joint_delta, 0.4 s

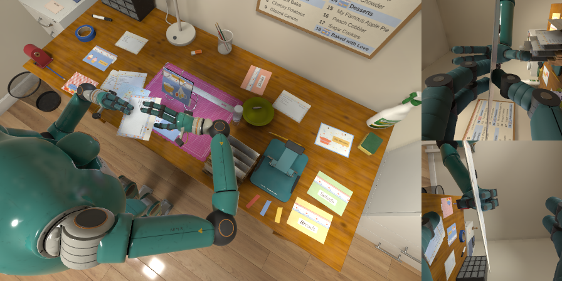R joints 45 61 -40 98 -20 73 91, 365 -108 315, -35 94 0, 1 0 100, 120, tips 0 -69 146, 12 68 147, -12 68 147. L joints 14 13 -9 118 103 -63 -67, 347 -6 290, 8 -98 19, 12 -18 -98, 0, tips 0 7 145, 12 -6 146, -12 -6 147. Torso joints 484. Base. Camera 212 -457 948, 28 20 -94, 54 -84 -1

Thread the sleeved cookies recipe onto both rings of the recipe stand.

R499502502494502508498501i500500500m500500500 L490510511509507497504501t500486492i500512494m500512495 B500500500
